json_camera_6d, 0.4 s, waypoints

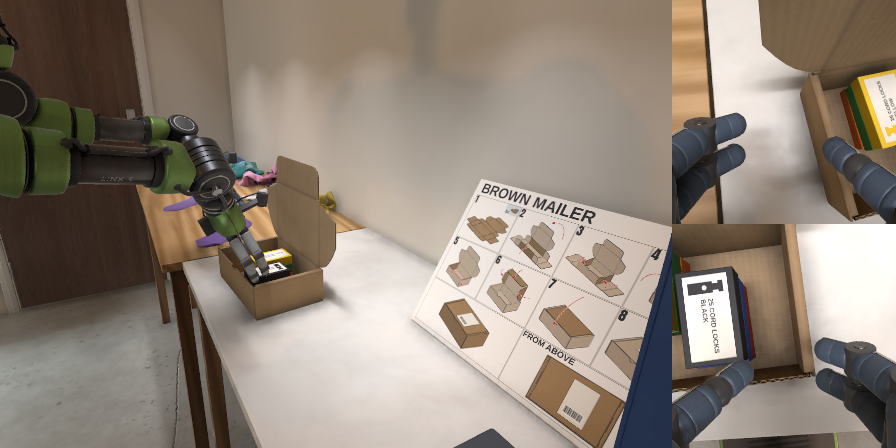R -160 82 802, 34 83 45, 48 26 -84, 41, tips 0 -29 145, 12 29 147, -12 29 147. L -241 -30 1035, 55 74 38, 24 29 -92, 51, tips 0 35 145, 12 -33 147, -12 -33 147. Base. Camera 1222, -1 -95 -32
{"right": {"position": [-0.160, 0.082, 0.802], "rotation": [0.806, -0.503, 0.312, 0.484, 0.257, -0.837], "gripper": 0.041, "thumb": [0.000, -0.029, 0.145], "index": [0.012, 0.029, 0.147], "middle": [-0.012, 0.029, 0.147]}, "left": {"position": [-0.241, -0.030, 1.035], "rotation": [0.798, -0.602, 0.019, 0.243, 0.294, -0.924], "gripper": 0.051, "thumb": [0.000, 0.035, 0.145], "index": [0.012, -0.033, 0.147], "middle": [-0.012, -0.033, 0.147]}, "base": [0.000, 0.000, 0.000]}

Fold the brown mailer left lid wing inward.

{"right": {"position": [-0.132, 0.088, 0.799], "rotation": [0.635, -0.758, 0.149, 0.520, 0.277, -0.808], "gripper": 0.034, "thumb": [0.000, -0.025, 0.145], "index": [0.012, 0.025, 0.146], "middle": [-0.012, 0.025, 0.146]}, "left": {"position": [-0.194, -0.054, 1.061], "rotation": [0.632, -0.732, -0.254, 0.121, 0.417, -0.901], "gripper": 0.052, "thumb": [0.000, 0.035, 0.145], "index": [0.012, -0.034, 0.147], "middle": [-0.012, -0.034, 0.147]}, "base": [0.000, 0.000, 0.000]}
